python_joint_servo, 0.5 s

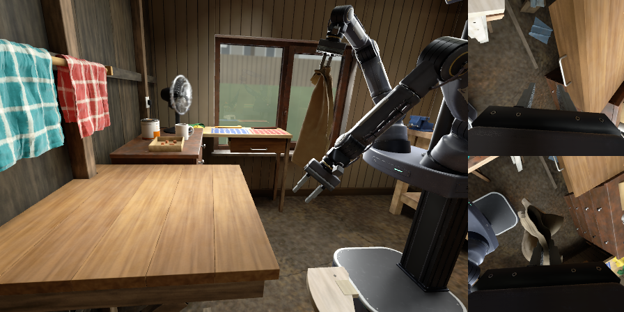R joints 8 17 48 71 -39 102 -38, 447 -178 1260, 18 -6 -98, 91 -35 19, 10. L joints 3 55 1 95 62 -11 -6, 620 166 817, 56 -11 -82, 75 -36 56, 44. Torso joints 527. Base. Camera 926 845 1156, -8 -96 -28, -100 8 4
right.servo_j([0.144, 0.292, 0.845, 1.239, -0.672, 1.781, -0.663])
right.gripper.move(0.010)
left.servo_j([0.050, 0.956, 0.020, 1.662, 1.086, -0.197, -0.113])
left.gripper.move(0.044)
torso.move(0.527)
base.move(0.000, 0.000, 0.000)

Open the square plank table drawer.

right.servo_j([0.220, 0.328, 0.855, 1.174, -0.692, 1.751, -0.926])
right.gripper.move(0.006)
left.servo_j([0.230, 1.188, 0.352, 1.545, 0.701, -0.536, 0.195])
left.gripper.move(0.041)
